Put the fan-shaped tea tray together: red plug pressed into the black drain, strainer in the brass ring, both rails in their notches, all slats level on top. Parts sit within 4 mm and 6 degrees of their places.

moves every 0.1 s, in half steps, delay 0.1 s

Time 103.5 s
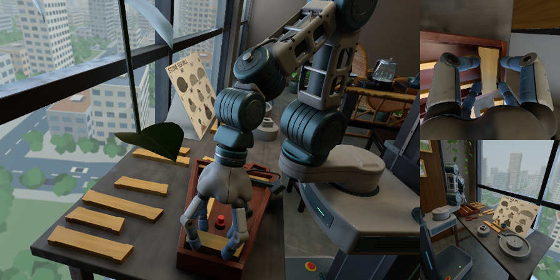C528 R511606338493596473415480450066t500458657i542500657m500543657r457500657e561497386

R497500490500496500500t500499501m500500501
R499500496
hold
hold
hold
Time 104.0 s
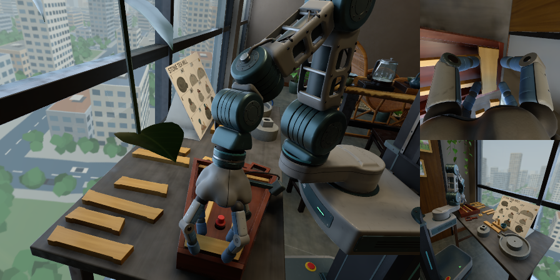C528 R511606337494596473416481450067t500457658i542500657m500543658r457500657e560497386

hold
R500500500
R500490500502500501500
R500476500504500499500t500498500i502500500m500501500r499500500
R496468499511500498500t500499500
R489466500518498496500
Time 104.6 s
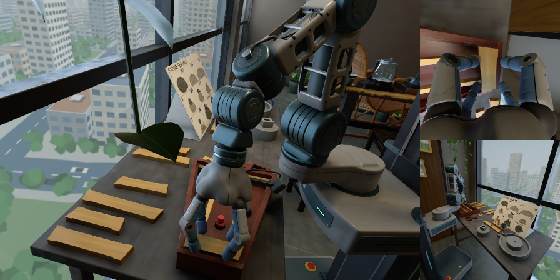C528 R511603337494597476416482449068t500456658i543500657m500543658r457500657e562497386

R465478509525498494500
R436492519528498493500
R402500530525500494500
R379502539518500496500
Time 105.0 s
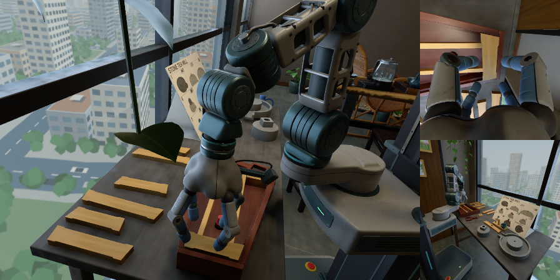C528 R498599341499600495416497446069t500456658i544500657m500544658r456500657e552499378

R368500546511502498500
R366502547
R366502547
R366500547
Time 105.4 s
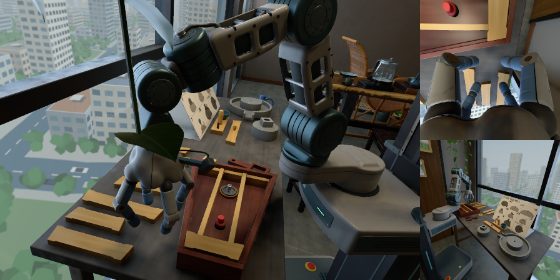C528 R474599349501600501416501446069t500456658i544500657m500544658r456500657e532508376

R367502545499502504500
R374508542
R402524535
R434538525
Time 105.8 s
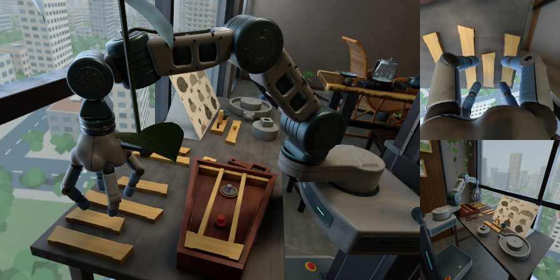C528 R447601358501600500415501447069t500456658i544500657m500544658r456500657e514525377

R464540510
R486534503
R496522499
R498512499
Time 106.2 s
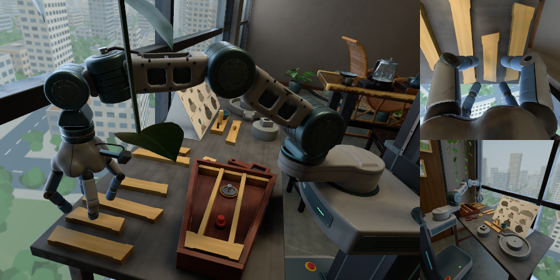C528 R441608361500600500415500447069t500456658i544500657m500544658r456500657e510532377

hold
hold
hold
hold
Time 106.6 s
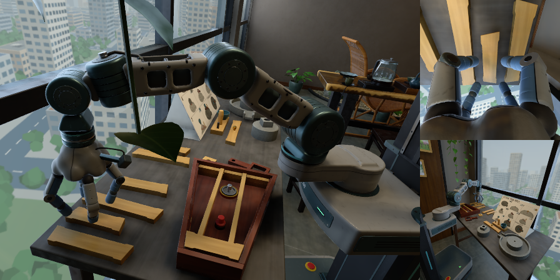C528 R441609361500600500415500447069t500456658i544500657m500544658r456500657e510532377

hold
R505504498
R510508497
R507512498
R502516501
R500528500
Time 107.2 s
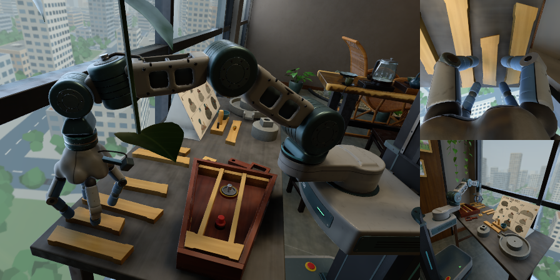C528 R442611360500600500415500447069t500456658i544500657m500544658r456500657e510531377

R500534500
R500530500
R500522500
hold
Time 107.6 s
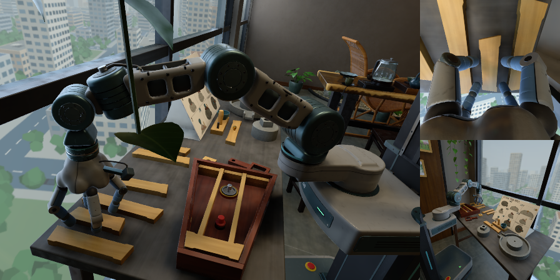C528 R442618360500600500415500447069t500456658i544500657m500544658r456500657e509533377

R500504500
hold
hold
Rt500506500i496500500m500495500r504500500
hold
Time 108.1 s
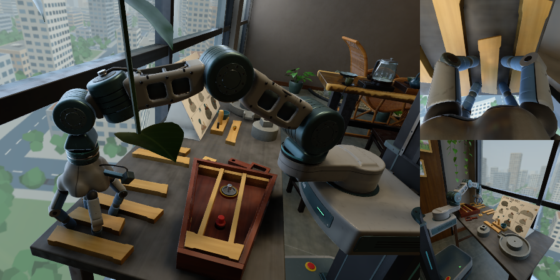C528 R442619360500600500415500447067t500457658i544500657m500543658r457500657e509533377

Rt500506500i496500500m500495500r504500500
Rt500506500i496500501m500494500r504500501
Rt500502499i498500500m500497499r501500500
Rt500504498i493500498m500493498r506500498
Rt500507497i489500496m500488496r511500496
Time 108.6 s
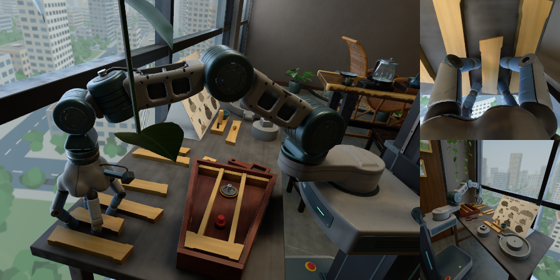C528 R442619360500600500415500447058t500462658i541500658m500539658r460500658e509533377

Rt500509497i487500496m500487496r513500496
Rt500508498r511500497
Ri489500497
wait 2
R500476500
R502452501
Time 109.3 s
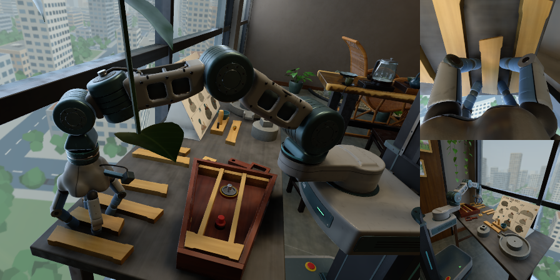C528 R442617360500600500415500447056t500463657i539500657m500538657r462500657e510533377

R509424499500492500500
R520410499500478500500
R543416494500450500500
R567436492501422498500
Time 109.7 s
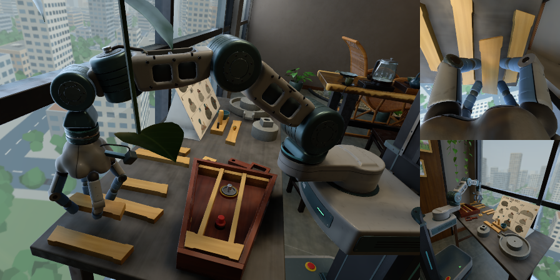C528 R445602360499600500422499438056t500463657i539500657m500538657r462500657e516523378

R583464490501402498500
R591488490501394498500
R593498489501392498500
R593500489501390498500
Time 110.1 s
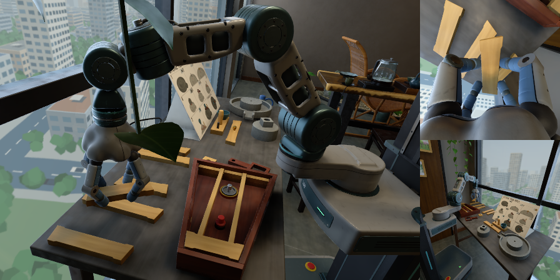C528 R462596358499600500482500402056t500463657i539500657m500538657r462500657e530509382

R593500489501390498500
R595500490501390498500
R593498489501390498500
R593498489501392498500
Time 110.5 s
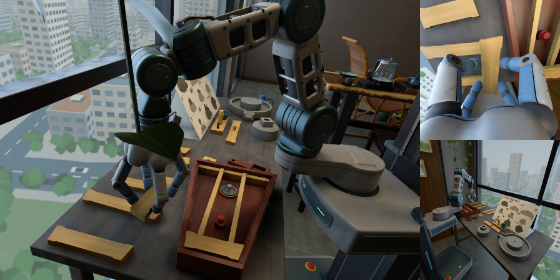C528 R482596356499600500559501420056t500463657i539500657m500538657r462500657e543502388

R593500491501392498500
R593500489499390497500
R591500489499392497500
R586502491501398498500
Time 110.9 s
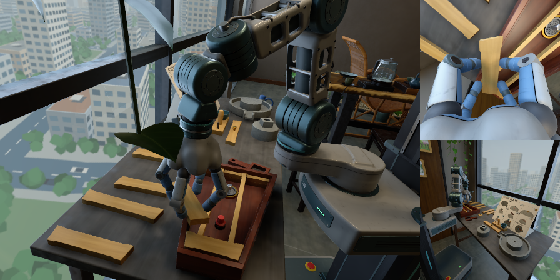C528 R502596354500600500599500487056t500463657i539500657m500538657r462500657e555498394

R571512492501416498500
R551522495500438500500
R527526497500466500500
R511524500501488498500
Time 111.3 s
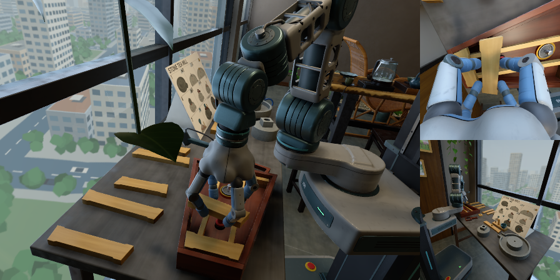C528 R516599352499600500591501542056t500463657i539500657m500538657r462500657e559497397

R503516499
R500508500
R500502500
hold
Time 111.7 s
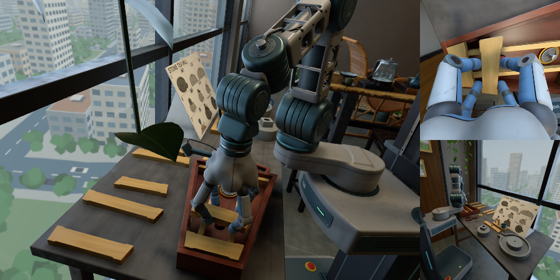C528 R517602352500600500590500544056t500463657i539500657m500538657r462500657e558498396

hold
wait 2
R498504499500498500500
R497508497
R499514497
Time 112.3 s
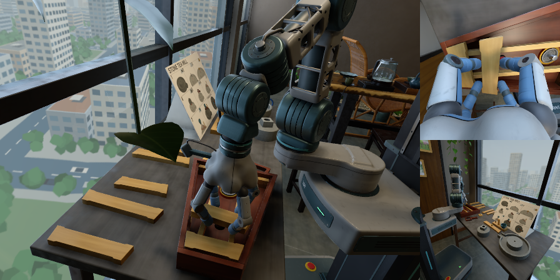C528 R516603352500600500589499545056t500463657i539500657m500538657r462500657e557498395

R500518500
R500520500
R500518500
R500514500
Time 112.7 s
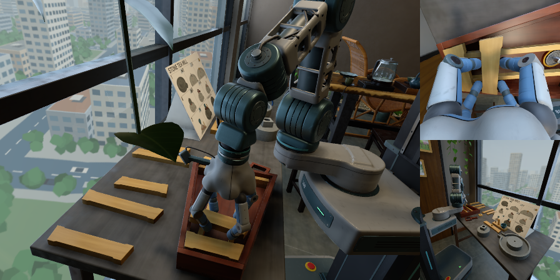C528 R516608352501600500589499545056t500463657i539500657m500538657r462500657e556498393

R500510500t500505499i491500498m500491498r508500498
Rt500502499i497500499m500497499r503500499
Rt500499500i501500500m500501500r499500500
Rt500497500i503500500m500503500r497500500
Rt500497500i503500500m500503500r497500500
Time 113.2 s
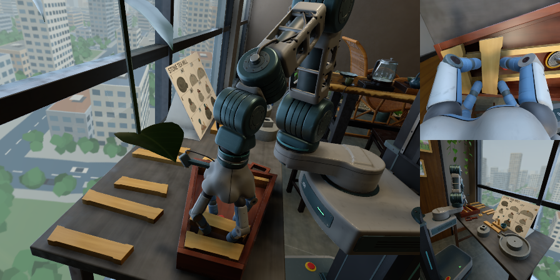C528 R516608352500600500589500545058t500462657i540500657m500539657r461500657e555499393

hold
Ri502500500r498500500
Rt500499500i499500500m500501500
Ri499500500
hold
Rr498500500
R500500500
hold
R500500500497500501500
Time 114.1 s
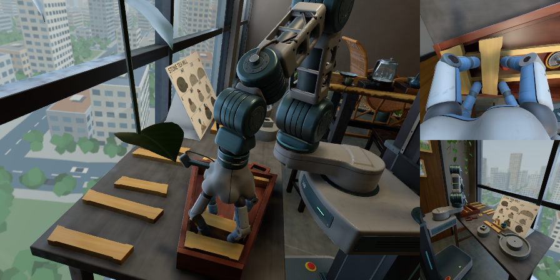C528 R516608352500600500589500545064t500459657i542500657m500542657r458500657e555499393

R501496503485500505500
R502490505471500511500
R502490507464500512500r499500500
R501492503466498511500t500499500r501500500
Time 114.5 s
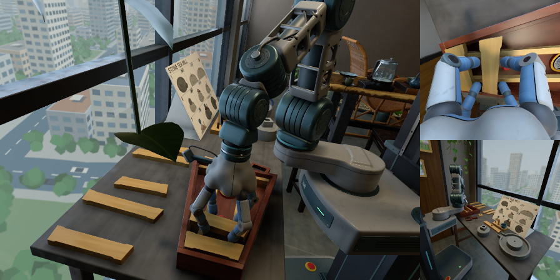C528 R516607352494598483589513544064t500459657i542500657m500542657r457500657e560497402

R499496491478496507500m500501500e507500534
R498500482491492501500e490504509
R495502479498488499500
R496502477500488500500
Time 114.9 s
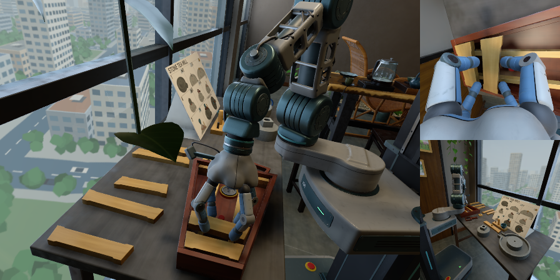C528 R516606349493596473586519547066t500458657i542500657m500542657r458500657e560498405

R496500482500492500500
R497500490
hold
hold
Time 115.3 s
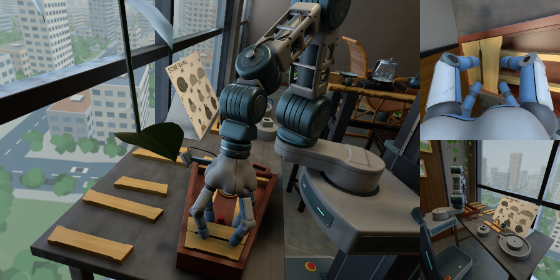C528 R515606347494596473584519550066t500458657i542500657m500543657r458500657e558498403

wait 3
R500496500
R500488500502500501500t500498500i502500500m500502500r499500500
R501470498507500498500
R498460499514502497500m500501500
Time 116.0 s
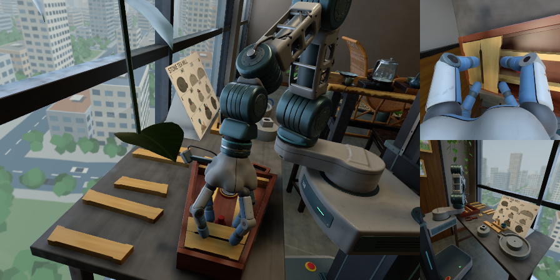C528 R515605347494596474584518550068t500457657i543500657m500543657r457500657e560498404

R490468505524514494500r499500501
R477486515527534491500
R461498531526564488500
R447500547521588489500
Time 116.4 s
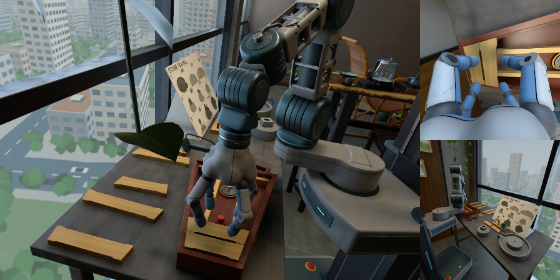C528 R512599349497600491593506537069t500456657i544500657m500544657r456500657e557498399

R440500555512602491500
R436500558506606496500
R436500560503608499500
R436500560500610500500
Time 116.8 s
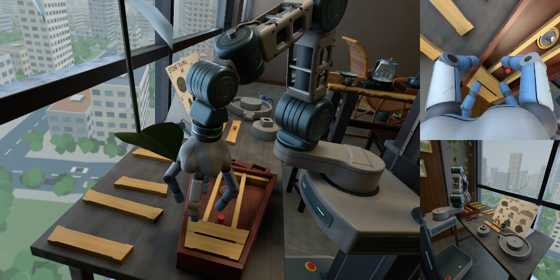C528 R499599361500600500593500464069t500456657i544500657m500544657r456500658e551499397

R436502558500610500500
R436500558500610500500
R436500558502608501500
R438500558502608501500
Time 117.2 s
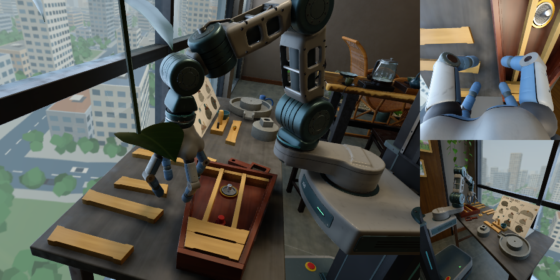C528 R485599374501600500537499407069t500456657i544500657m500544657r456500658e544501398

R438500558501610503500
R436500558499610502500
R438502558500606500500
R442508555500600500500
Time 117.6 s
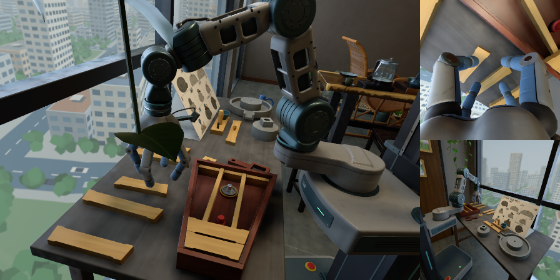C528 R472599386500600500459500409069t500456657i544500657m500544657r456500658e535505400

R455522543502578501500
R469536527501554503500
R484540514501528503500
R496536505
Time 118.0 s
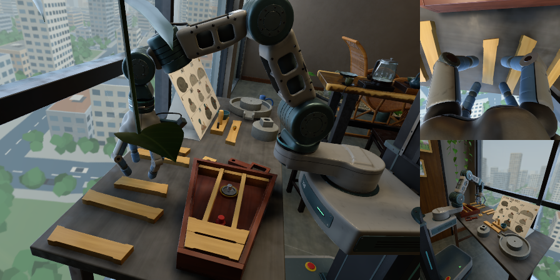C528 R463605394500600500419500441069t500456657i544500657m500544657r456500658e528509400

R500522500500500500500
R500512500
R500504500
hold
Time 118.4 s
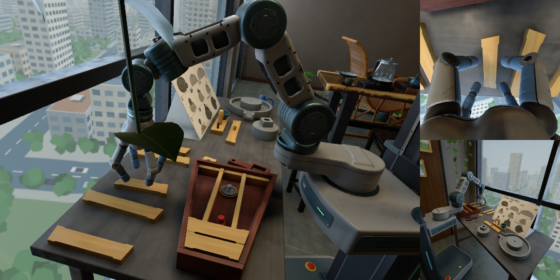C528 R463609394500600500418500442069t500456657i544500657m500544657r456500658e526510400

hold
hold
R500500500
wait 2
R500512500
R500524500
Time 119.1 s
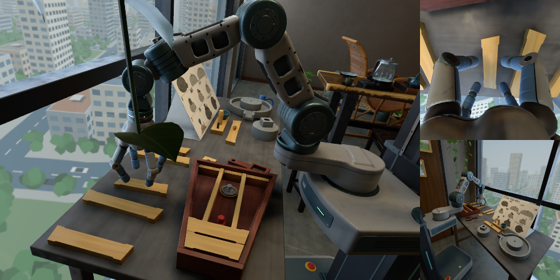C528 R463609394500600500418500442069t500456657i544500657m500544657r456500658e526510400

R500534500
R500536500
R500530500
R500522500
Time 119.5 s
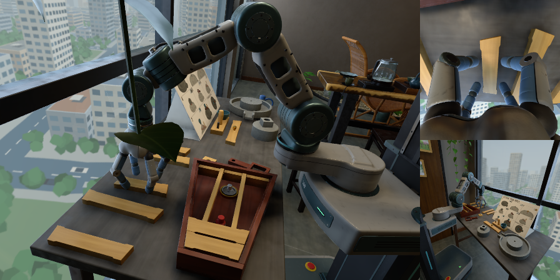C528 R463616394500600500418500442069t500456657i544500657m500544657r456500658e523513400

hold
R500504500
R500500500
Rt500504500i496500500m500495500r505500500
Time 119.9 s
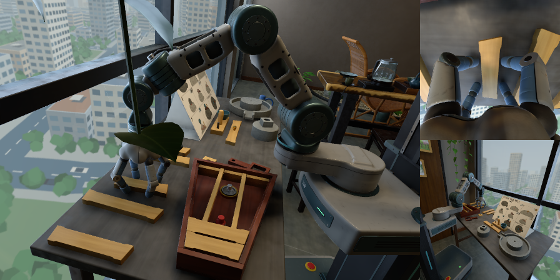C528 R463619394500600500418500442069t500456657i544500657m500544657r456500658e523513400

hold
Rt500504500i496500500r505500500
Rt500504500i496500500m500495500r505500500
Rt500504500i496500500m500501500r501500500
Rt500501500i498500500m500497500r504500499
Rt500503499i493500498m500492498r508500497
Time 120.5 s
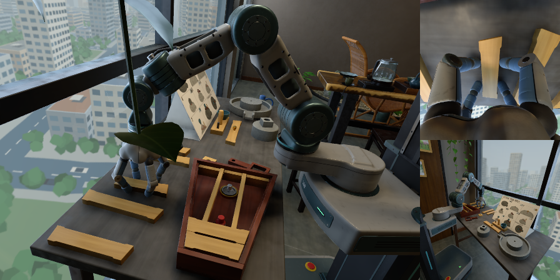C528 R463619394500600500418500442060t500461657i540500657m500540658r461500658e523513400

Rt500506498i488500496m500486496r513500496
Rt500507498r513500496
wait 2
R500484500
R500462500
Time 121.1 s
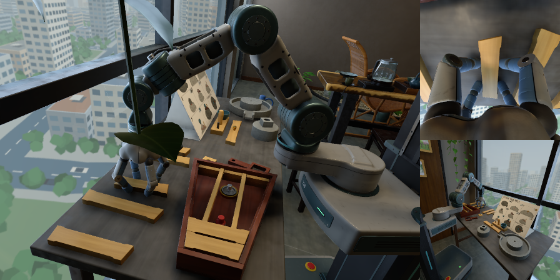C528 R463618394500600500418500442058t500462657i538500657m500538657r462500657e523513400

R505432498500494500500
R511412493500484500500
R527412484500458500500
R543428475500430500500
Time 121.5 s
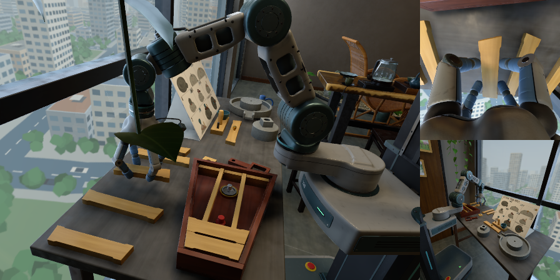C528 R466601392499600500428500431058t500462657i538500657m500538657r462500657e532507400

R557458465500408500500
R566484460501396498500
R568496459501392498500
R567500461501390498500
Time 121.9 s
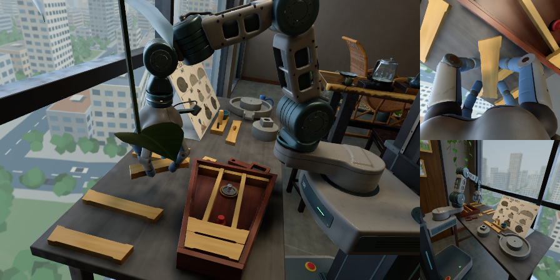C528 R481596384499600500503500400058t500462657i538500657m500538657r462500657e543501401

R567500461501390498500
R567500461501390498500
R568500459499390497500
R567498461498392499500
